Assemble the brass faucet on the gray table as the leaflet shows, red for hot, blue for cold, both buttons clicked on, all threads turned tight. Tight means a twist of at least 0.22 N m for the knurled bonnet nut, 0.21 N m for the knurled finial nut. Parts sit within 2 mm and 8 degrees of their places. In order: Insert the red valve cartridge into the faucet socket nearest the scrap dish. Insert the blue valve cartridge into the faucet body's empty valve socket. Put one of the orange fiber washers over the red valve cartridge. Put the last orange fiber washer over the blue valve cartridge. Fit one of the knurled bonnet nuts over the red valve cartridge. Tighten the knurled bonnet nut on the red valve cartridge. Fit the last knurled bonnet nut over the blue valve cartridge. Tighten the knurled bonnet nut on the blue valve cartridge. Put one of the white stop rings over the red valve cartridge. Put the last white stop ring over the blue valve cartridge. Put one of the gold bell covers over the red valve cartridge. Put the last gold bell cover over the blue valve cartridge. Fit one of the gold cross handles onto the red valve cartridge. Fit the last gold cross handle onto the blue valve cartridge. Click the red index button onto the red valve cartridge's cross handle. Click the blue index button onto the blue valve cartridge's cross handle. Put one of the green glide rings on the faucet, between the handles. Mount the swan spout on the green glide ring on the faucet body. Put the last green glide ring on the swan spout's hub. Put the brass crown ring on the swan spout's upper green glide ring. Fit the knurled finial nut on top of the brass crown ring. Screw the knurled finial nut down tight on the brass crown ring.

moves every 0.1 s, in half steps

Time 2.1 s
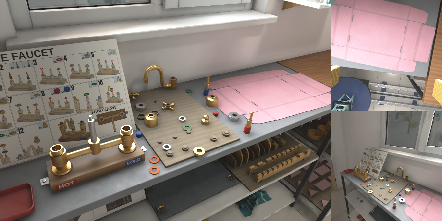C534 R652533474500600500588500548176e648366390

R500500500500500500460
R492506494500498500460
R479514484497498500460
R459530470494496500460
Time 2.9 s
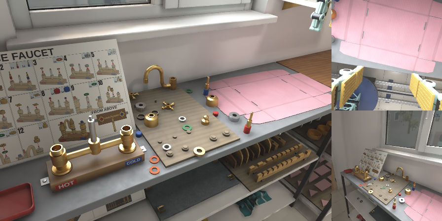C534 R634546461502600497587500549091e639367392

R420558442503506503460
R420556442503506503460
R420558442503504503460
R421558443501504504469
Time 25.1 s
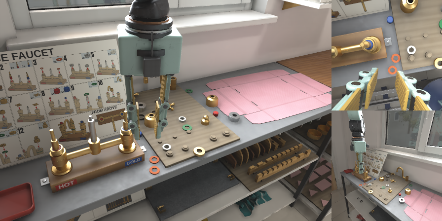C534 R494594372499600500599500514038e534397356

R528570478499530499500
R523566480499524499500
R513558487500516500500
R509548492500508500500
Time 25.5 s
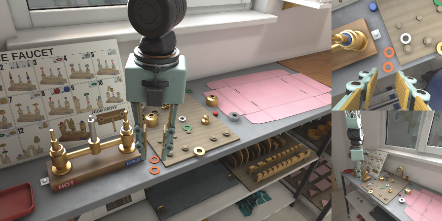C534 R498607369500600500600500498038e526407358

R506536497
R503528500
R500514500
hold
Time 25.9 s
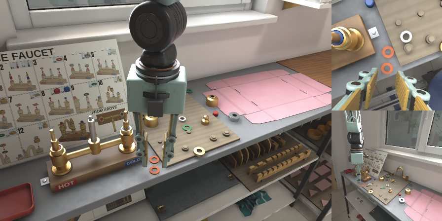C534 R498612369500600500600500498038e522412359

hold
hold
R500510500
R500520500
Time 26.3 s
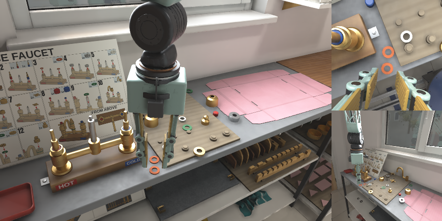C534 R498613369500600500600500498038e522412359

R500528500
R500530500
R500530500
R499528501
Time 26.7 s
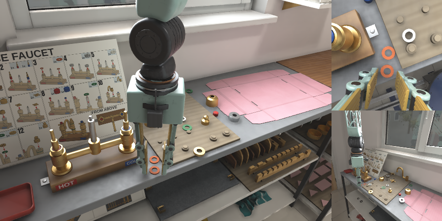C534 R498619369500600500600500498038e519418361

R500518500
R500512500
R500506500
R500502500
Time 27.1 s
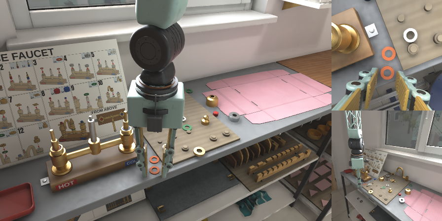C534 R498621369500600500600500498038e517421362

R500500500500500500485
hold
R500502500
hold
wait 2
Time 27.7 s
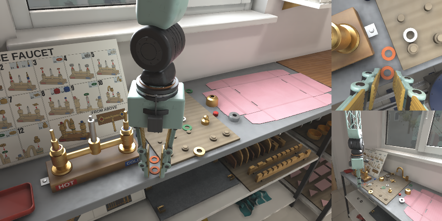C534 R498622369500600500600500498028e517421362

hold
hold
R500500500500500500495
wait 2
R500484500
R499464499501500501500
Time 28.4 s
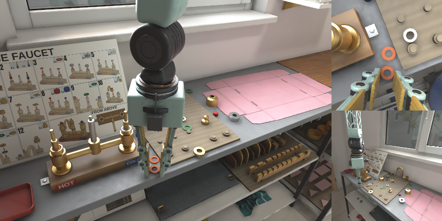C534 R498620369500600500600500498028e517420361

R487442490501498501500
R472432483501498501500
R453424479500498500500
R436420478
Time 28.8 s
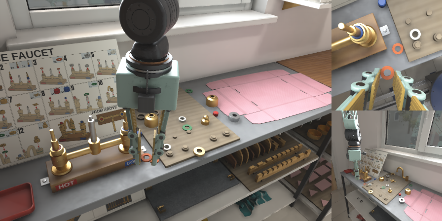C534 R491605365498600501600502499028e523408354

R422422481499498499500
R415426483497498497500
R410432488497500497500
R405438490
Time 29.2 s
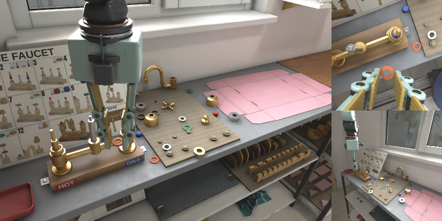C534 R474589362501600500600499500028e527401346

R401444494499502499500
R398448497499502499500
R397454501
R398460502499502501500
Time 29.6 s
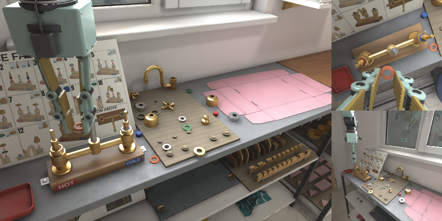C534 R453578362503600500600497499028e524403342

R409472502499502504500
R426486502501502507500
R450502501
R470514501
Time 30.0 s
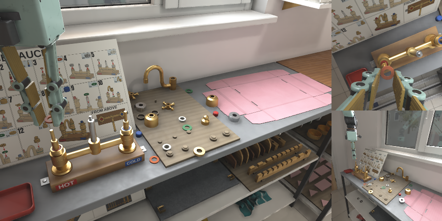C534 R439576362502600500600498498028e520408341

R487524501
R497524503
R500516500
hold
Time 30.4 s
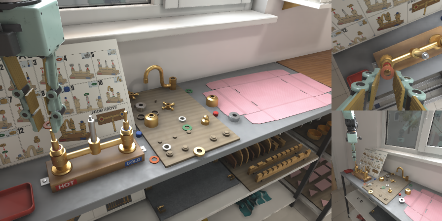C534 R438580362500600500600500498028e518410342

hold
hold
R500516500
R500532500
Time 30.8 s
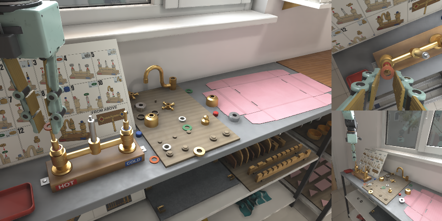C534 R439581362501600500600499498028e518411342

R500544500499500501500
R500544500
R501534501
R500528500
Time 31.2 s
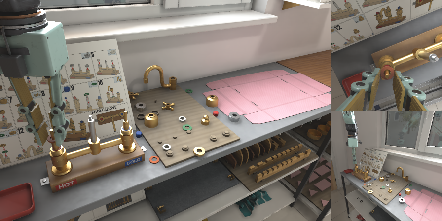C534 R439590362500600499600500498028e514416343

R500524500
R500524500
R500526500
R500524500
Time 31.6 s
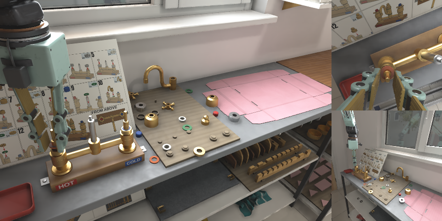C534 R439595362500600499600500498028e512419344

R500518500
hold
hold
hold
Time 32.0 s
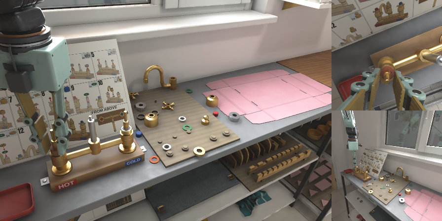C534 R439597362500600500600500498028e511421344

R500500500500500500510
R500500500500500500507
hold
hold
hold
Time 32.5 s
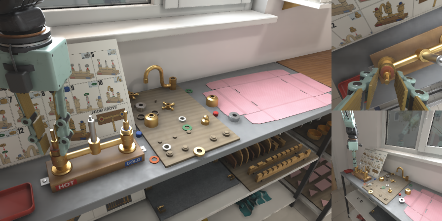C534 R439597362500600500600500498035e511421344

R500488500
R500472500
R500456500
R500450500
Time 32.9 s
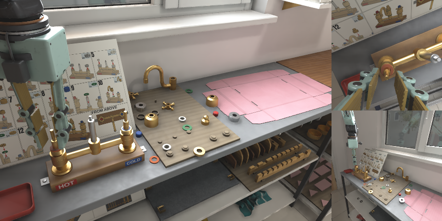C534 R439590362499600500600501498035e513417343

R499448501
R501448501
R516452501500502497500
R535454502500506497504
